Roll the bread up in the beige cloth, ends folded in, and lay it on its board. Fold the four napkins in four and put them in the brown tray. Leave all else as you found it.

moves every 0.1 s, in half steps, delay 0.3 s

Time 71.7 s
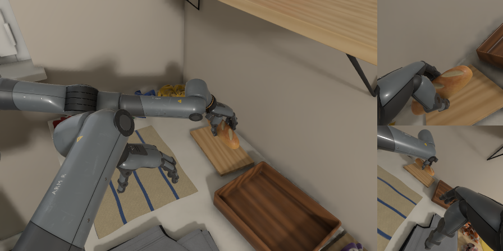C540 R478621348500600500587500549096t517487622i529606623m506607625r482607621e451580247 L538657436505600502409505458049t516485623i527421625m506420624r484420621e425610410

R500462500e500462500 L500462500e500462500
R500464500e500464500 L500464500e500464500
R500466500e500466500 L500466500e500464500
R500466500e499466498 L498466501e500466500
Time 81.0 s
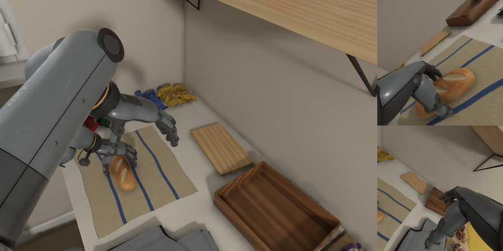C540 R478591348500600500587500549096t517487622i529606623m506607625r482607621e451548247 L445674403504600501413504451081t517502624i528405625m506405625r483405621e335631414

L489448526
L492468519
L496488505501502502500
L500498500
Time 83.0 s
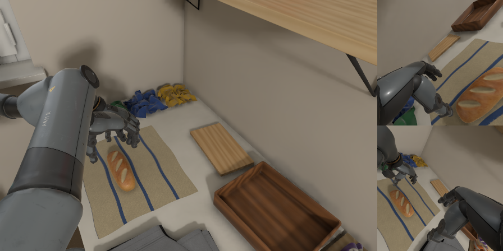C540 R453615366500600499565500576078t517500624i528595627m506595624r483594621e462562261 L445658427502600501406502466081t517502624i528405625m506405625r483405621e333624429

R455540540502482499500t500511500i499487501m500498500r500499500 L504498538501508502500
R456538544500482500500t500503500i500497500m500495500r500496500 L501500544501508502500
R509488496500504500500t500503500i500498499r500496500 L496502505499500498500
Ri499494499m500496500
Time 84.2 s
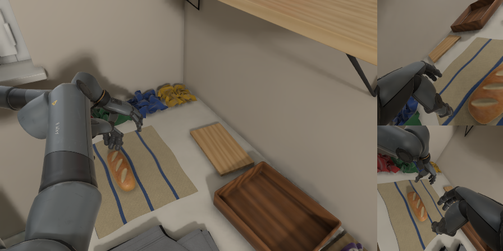C540 R442625374500600500551500586038t518526622i527583625m506579624r484584621e466570271 L446657434502600500404502472081t517502624i528405625m506405625r483405621e333621433

hold
L500500500
R498500501
Rt498479504i501509502m500501501r501493500 L498500501
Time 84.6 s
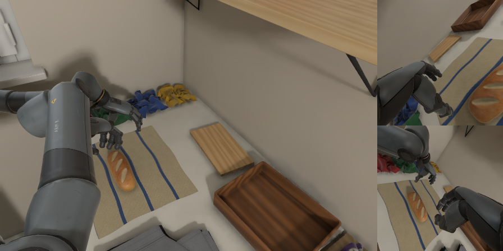C540 R442625374500600500551500586016t519539619i525568623m506575624r484584621e466570271 L446657434502600500404502472081t517502624i528405625m506405625r483405621e333624430

Rt498473504i501515502m500507501r500498500
Rt499475503i501514501m500508501r500501500
Ri501508500
Rm500503500 L500500500
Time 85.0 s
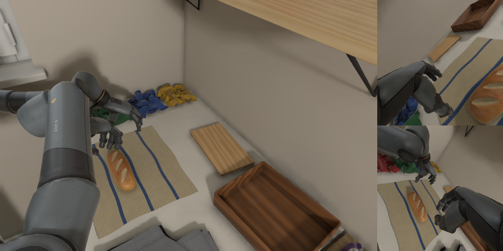C540 R442625375501600500551500586021t518535620i526569623m506575624r484582621e466570271 L446657435502600500404502472081t517502624i528405625m506405625r483405621e333624430

Rr500501500
hold
Le505514476
Le508528451
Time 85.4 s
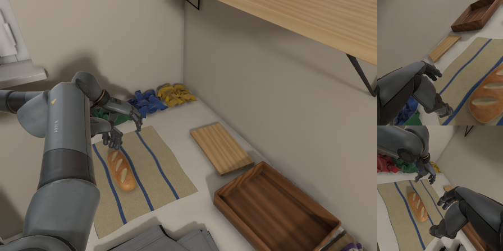C540 R442625375500600500551500586056t517510623i527583625m506583625r484583621e466570271 L446657435502600500404502472081t517502624i528405625m506405625r483405621e333624430

Le512532440
Le515530438
Le519526435
Le516518445
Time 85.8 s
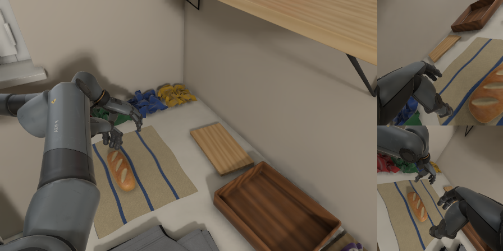C540 R442625375500600500551500586057t517510623i527583625m506584625r484583621e466570271 L446657435502600500404502472081t517502624i528405625m506405625r483405621e334627425

hold
hold
hold
R487512515500494500500t500505500i500496500m500496500r500496500 L506502511500502500500t500497500i500503500m500503500r500503500
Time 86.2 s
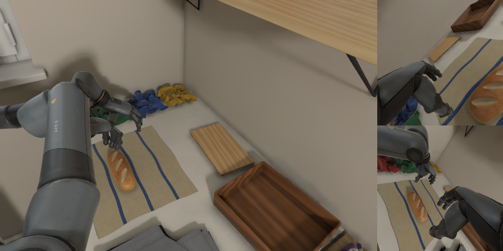C540 R442625374501600500551500586057t517510623i527583625m506584625r484583621e466570271 L446657434502600500404502472081t517502624i528405625m506405625r483405621e337632412

R472524529500488500500t500510500i499490500m500490500r501491500 L509504521500506500500t500495501m500502500r500505500
R467530535500486500500t500504500i500498500m500499500r501494500 L508504527500506500500t500499500i500501500m500502500r500502500
R466528538500486500500t501513498i500494499m500497499r500495500 L508504527500506500500t500497500i500504500m500505500r500505500
R465528537500484500500t500502500i500496500m500496500r500497500 L508506527500506500500i500504500r500505500
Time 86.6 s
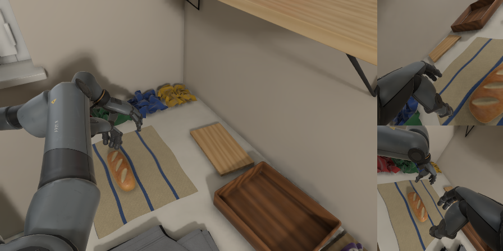C540 R440627376500600500548500588053t517512624i527581625m506581625r484581621e467572275 L447657436502600500404502473078t517500624i528407625m506406625r483407621e339632413

R467528535500484500500t500503500m500495500r500497500 L509504526500504500500t500495500i500504500m500505500
R468528534501486502500m500496501r500498500 L508504524500506500500t500497500i500504500m500505500r500505500
R468528534501486502500t500510498i500495499m500498499 L508504524500506500500t500495500i500504500m500505500r500505500
R467528535500486500500t500500501i500499500m500499500 L508504527500506500500i500504500m500505500r500505500
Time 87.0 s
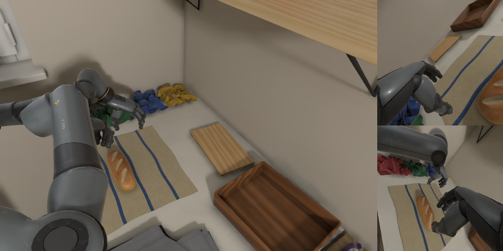C540 R434632384501600500539500592038t517522623i526574624m506577624r485575621e467576282 L448658441501600500403501477071t517497624i527410625m506410625r484412621e340631416

R467528535500484500500t500498501i500501500 L508504527500506500500t500495500i500505500m500505500r500505500
R467528535500484500500 L508504527501506502500t500492500i500505500m500505500r500504500
R465528534500486500500 L508504524501504502500t500495500i500505500m500505500r500505500
R468528534503486500500 L508506524500504500500i500505500m500505500r500505500
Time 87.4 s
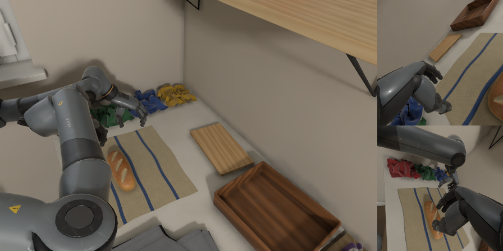C540 R426639391500600500529500596030t517525623i526570624m506573624r485573621e467581292 L450659447501600500402501481061t517492624i527415625m506416625r484417621e342630420

R468528534503486500500e487524535 L508506524500506500500t500497500i500505500m500505500r500505500
R468528534500486500500e485524539 L508506524500506500500i500505500m500505500r500504500
R467528535500484500500 L510508523500504500500t500496500i500505500
R467528535500484500500 L511510522t500495500
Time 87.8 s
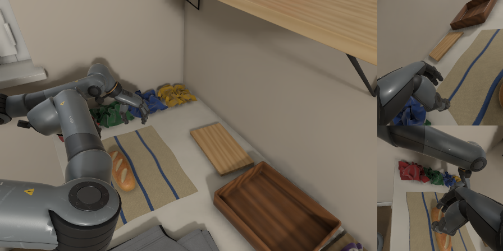C540 R419645399500600500518500598035t517521624i526573625m506573625r485573621e465585301 L452660452500600500401500485048t517486624i526421625m506422625r485423621e344629424

R468528534501486502500 L511514517t500498500
R470530533501486502500 L511516514t500492498i500505499m500503499
R471532535500486500500 L511518514t500498500i500501500m500501500
R475534534500490500500 L510520513i500499500
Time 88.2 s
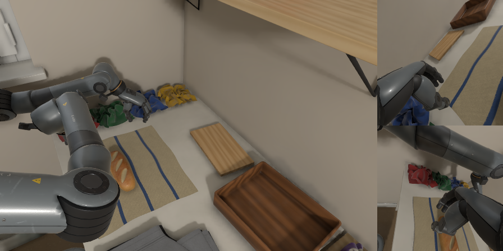C540 R412651407500600500506500600035t517521624i526573625m506573625r485573621e462589310 L454662457500600500401500489039t517482624i526427625m506427625r485427621e347628427

R478534534 L508520511m500499500
R481538532 L506522508m500499500
R485540529502498499500e473526523 L504524505
R488544527 L501526502
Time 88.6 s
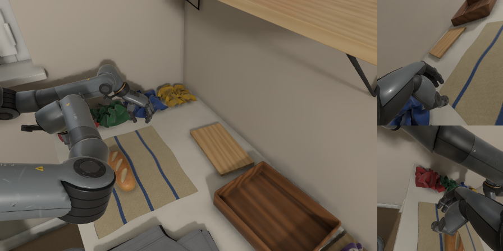C540 R406658415500600499497501600035t517521624i526573625m506573625r485573621e458592319 L456666460500600500401500488034t517479624i526429625m506428624r485427621e350627428

R490546523 L502526499
R491548517 L500526500
R493548513 L500524500
R496530508 L500516500
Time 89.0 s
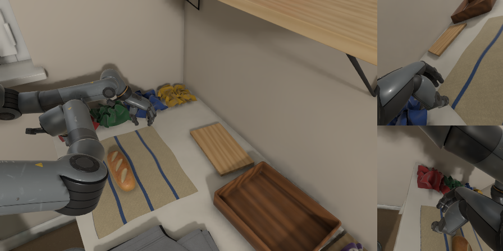C540 R402669422500600500495500600035t517521624i526573625m506573625r485573621e450598326 L457672462500600500401500489035t517479624i526427625m506428624r485427621e351628428

hold
hold
hold
hold
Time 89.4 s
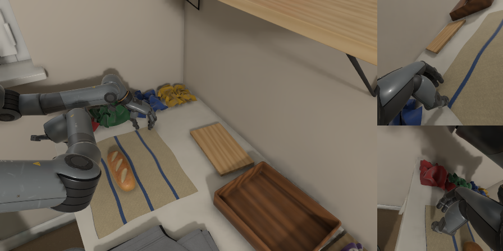C540 R401676425500600500496500600035t517521624i526573625m506573625r485573621e447600328 L457677462500600500401500489035t517479624i526427625m506428624r485427621e351628427

R500502500 L500502500
R500508500 L499508498
R500514500 L499514498
R500512500 L500512500
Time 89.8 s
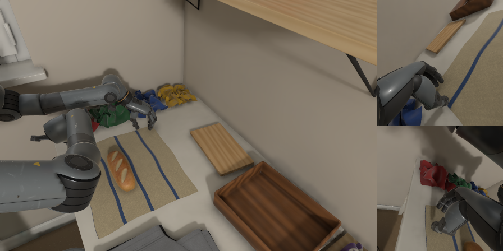C540 R401676425500600500496500600035t517521624i526573625m506573625r485573621e447600328 L457677462500600500401500489035t517479624i526427625m506428624r485427621e351628427

R500508500 L500508500
R502506499 L500506500
R502508499 L500508500
L500508500
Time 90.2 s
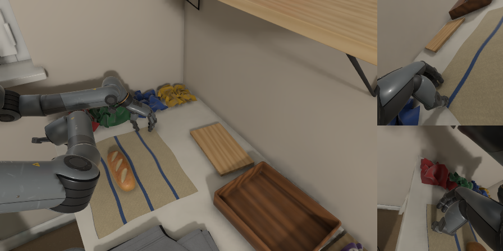C540 R401679425500600500496500600036t517521624i526573625m506573625r485573621e447601328 L457679462500600500401500489035t517479624i526427625m506428624r485427621e351628427

R502506499t500504500i500498500m500497500r500497500 Lt500496499i500503500m500502500r500503500
Rt501506499m500498500r501494500 Lt500493499m500501500r501506500
Rt502518496i499491498m500495498 Lt501483496i499508498m500504499
Rt503527492i499486497m500492498r500496500 L500508500t502474493i499512497m500506498
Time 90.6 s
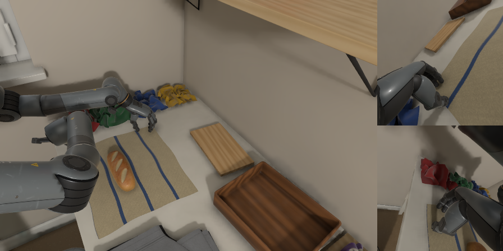C540 R400679425500600500496500600035t517521624i526573624m506573625r485573621e446601329 L457679461500600500401500489035t517479624i526427625m506428624r485427621e352628427

R502506499t502525492i499486497m500492498r500497500 Lt503473492i499513497m500507498r500502500
Rt502517494i499488497m500493499r500497500 L501506502t502479492i499510497m500506498r500503500
R500504500t500507498m500495499r500495500 Lt501490496i499507498m500506499r500504500
R500504500t500499502i500497500m500497501r500495500 L498504501t498520507i501492503m500498503r500501500
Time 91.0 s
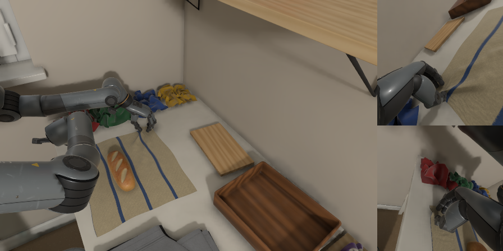C540 R401679425500600500496500600005t519542619i525562622m506566623r486567621e446601328 L457680461500600500401500489009t518461620i525438622m506433623r486433621e352628427

Rt500495503i500499501m500499501r500495500 L498506501i501490504r500499500
R500500500t500495503r500496500 L500500500i501489504
Rt500497502i500498500m500499500r500496500 L500504500i501491503m500497502
Rt500499501 Lt500506501i501493502m500498501
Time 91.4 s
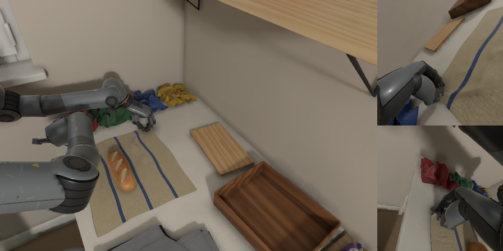C540 R401679425500600500496500600000t518548618i525558622m506560623r486561621e446601328 L458680462500600500401500489005t518460621i525441622m506438623r486436621e352628427

R501502502t500501500i500498500m500498500
Ri500498500r500499500 Li501494501
Rt500499500i500499500r500499500
Rt500498501i500500501r500498500 Lt499501500
